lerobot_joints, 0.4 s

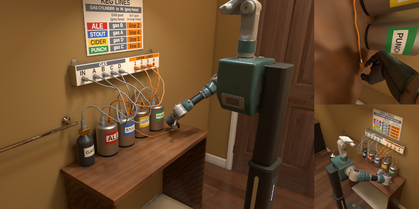R joints 65 30 -109 83 18 -73 55, 585 -191 30, 6 -67 -74, 97 22 -12, 12, tips 16 28 125, 15 67 126, 6 43 74, -10 40 66, -21 39 59. Torso joints 785. Base. Camera -442 1031 727, 67 -67 -32, -71 -71 1
{"j1.pos": 65.5, "j2.pos": 30.3, "j3.pos": -108.8, "j4.pos": 83.1, "j5.pos": 18.1, "j6.pos": -72.8, "j7.pos": 55.4, "grip.pos": 13, "thumb_x.pos": 15.6, "thumb_y.pos": 27.6, "thumb_z.pos": 124.7, "index_x.pos": 15.5, "index_y.pos": 66.7, "index_z.pos": 125.8, "middle_x.pos": 6.2, "middle_y.pos": 43.2, "middle_z.pos": 73.7, "ring_x.pos": -10.0, "ring_y.pos": 40.0, "ring_z.pos": 66.0, "little_x.pos": -21.2, "little_y.pos": 39.4, "little_z.pos": 59.2, "t1.pos": 785.2, "forward.pos": 0.0, "left.pos": 0.0, "turn_left.pos": 0.0}

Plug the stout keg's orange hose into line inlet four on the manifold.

{"j1.pos": 66.1, "j2.pos": 21.4, "j3.pos": -107.1, "j4.pos": 76.1, "j5.pos": 26.0, "j6.pos": -85.1, "j7.pos": 55.1, "grip.pos": 13, "thumb_x.pos": 15.9, "thumb_y.pos": 27.4, "thumb_z.pos": 123.9, "index_x.pos": 15.4, "index_y.pos": 66.4, "index_z.pos": 125.8, "middle_x.pos": 6.1, "middle_y.pos": 43.3, "middle_z.pos": 73.9, "ring_x.pos": -10.0, "ring_y.pos": 39.9, "ring_z.pos": 66.0, "little_x.pos": -21.0, "little_y.pos": 39.4, "little_z.pos": 59.2, "t1.pos": 784.3, "forward.pos": -0.1, "left.pos": 0.0, "turn_left.pos": 0.0}
